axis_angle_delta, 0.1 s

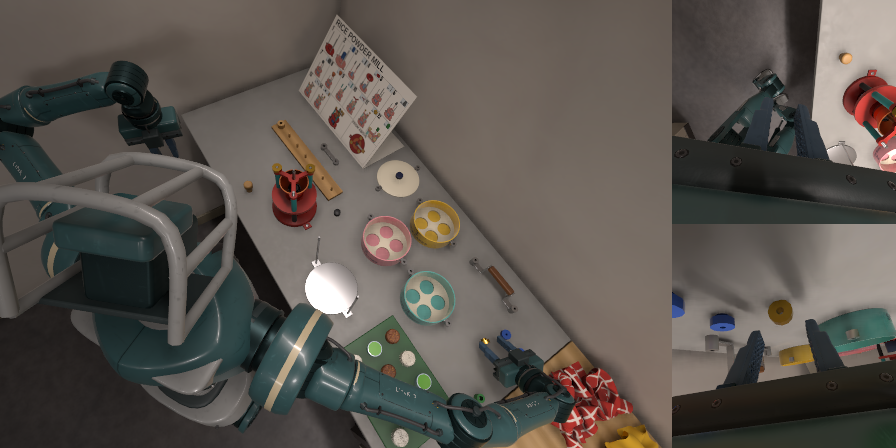R 353 -658 46, 51 50 -70, -70 72 0, 47. L 301 281 311, 0 0 -100, 71 -70 0, 25. Base. Camera 9 -249 1020, 42 13 -90, 46 -88 9

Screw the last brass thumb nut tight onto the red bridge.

right position: 0.0 0.0 -1.2; rotation: -0.04 0.98 0.19 0.1
left position: 0.0 0.0 0.0; rotation: 0.25 -0.96 0.10 0.1
base: 0.0 0.0 0.0
